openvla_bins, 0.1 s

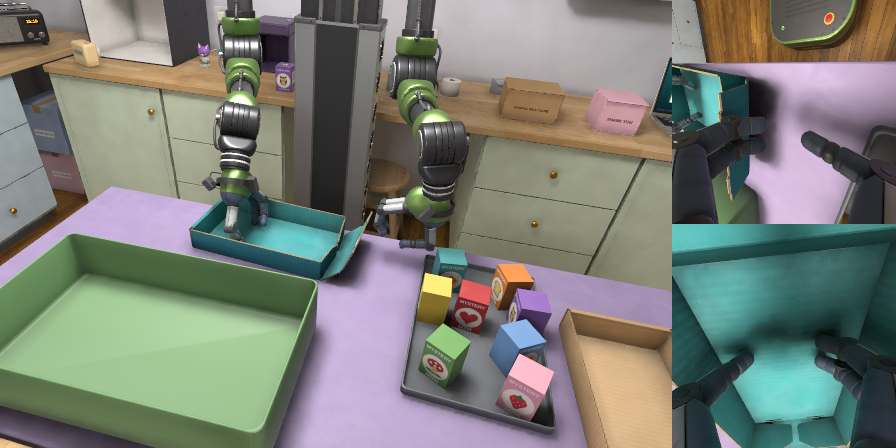R -186 17 949, 14 84 53, 30 -54 78, 64, tips 0 -41 140, 12 40 141, -12 40 142. L 114 31 900, -56 58 60, 77 62 12, 33, tips 0 25 129, 12 -25 130, -12 -25 130. Base. Camera 577, 6 -82 -57

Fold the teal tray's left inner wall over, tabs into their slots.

128 128 128 128 128 128 100 128 128 128 128 128 128 128 128 128 119 125 129 129 129 127 67 128 128 128 128 128 128 128 128 128 128 128 128
